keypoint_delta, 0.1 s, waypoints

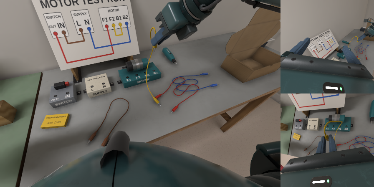R 53 170 366, -46 77 45, 78 11 62, 11. L -302 -13 205, 36 7 93, 83 43 -35, 110. Base. Head -9 49. Camera 447, 0 75 66, 100 0 0

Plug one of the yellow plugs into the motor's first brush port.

R509597536516491530499485515 L500500500 B500499500 E502499
